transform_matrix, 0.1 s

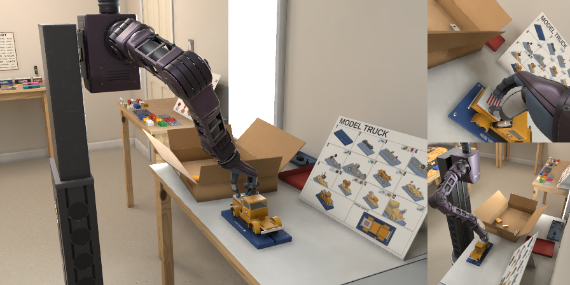R 335 -320 83, 0 0 -100, 100 2 0, 20, tips 12 23 104, 19 56 105, 5 56 105, -8 34 55, -18 33 50. Base. Camera -213 -1349 575, 39 88 -28, 91 -41 -1
matrix: -0.019 1.000 -0.001 0.335 1.000 0.019 0.002 -0.320 0.002 -0.001 -1.000 0.083; gripper: 0.020; thumb: 0.012 0.023 0.104; index: 0.019 0.056 0.105; middle: 0.005 0.056 0.105; ring: -0.008 0.034 0.055; little: -0.018 0.033 0.050
base: 0.000 0.000 0.000

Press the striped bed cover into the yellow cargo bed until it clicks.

matrix: -0.018 1.000 0.001 0.337 1.000 0.018 0.000 -0.320 0.000 0.001 -1.000 0.088; gripper: 0.019; thumb: 0.012 0.023 0.105; index: 0.020 0.056 0.105; middle: 0.005 0.055 0.105; ring: -0.008 0.034 0.056
